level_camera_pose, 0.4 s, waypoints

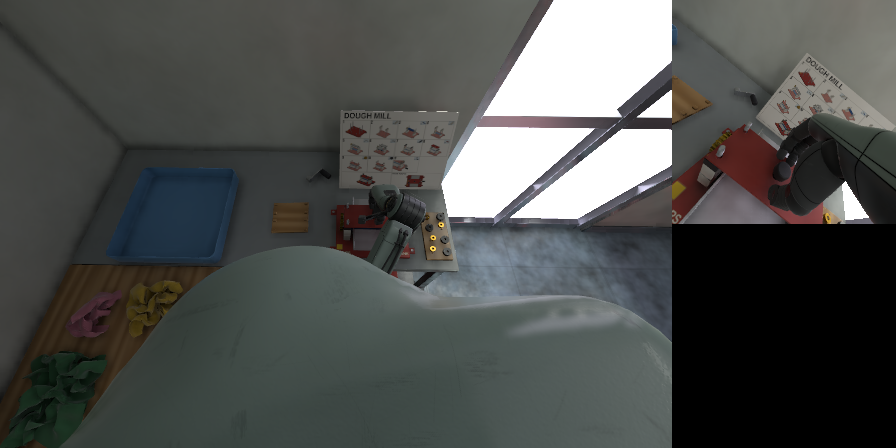R 135 752 424, -1 100 1, -5 -1 100, 40, tips 19 27 148, 31 86 150, 8 85 150, -13 49 79. Base. Camera 1699, 0 89 45, 100 0 0
R534688356499600501495499600040t500500500i500500500m500500500r500500500 B500500500

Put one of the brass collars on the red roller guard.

R534681356498600501495499600040m500501500r500500501
